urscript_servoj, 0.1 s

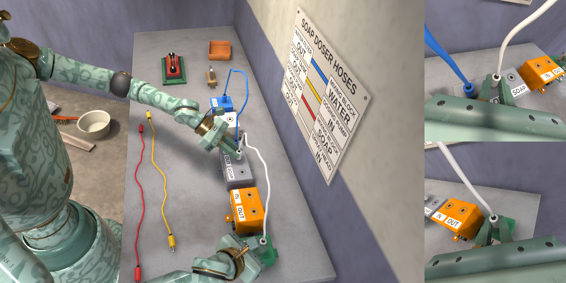R joints 61 46 -53 66 -95 40 -48, 699 -324 931, 72 45 -53, 54 -84 0, 16. L joints 65 12 -61 69 -157 46 10, 699 -10 940, 71 -47 -53, -55 -84 0, 16. Torso joints 314. Base. Camera 524 -644 1690, 10 68 -73, 99 -15 0
servoj([1.0605, 0.8108, -0.9228, 1.1484, -1.6554, 0.7067, -0.8441]) # right
rq_move(218) # right
servoj([1.1414, 0.2086, -1.0689, 1.2052, -2.7475, 0.8057, 0.1670]) # left
rq_move(218) # left
set_torso([0.314])
set_base([0.000, 0.000, 0.0000])

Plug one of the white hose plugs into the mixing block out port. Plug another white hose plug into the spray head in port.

servoj([1.0671, 0.7779, -0.9413, 1.0881, -1.6573, 0.7279, -0.8698]) # right
rq_move(255) # right
servoj([1.1466, 0.1839, -1.0855, 1.1384, -2.7111, 0.7980, 0.1349]) # left
rq_move(255) # left
set_torso([0.313])
set_base([0.000, 0.000, -0.0002])
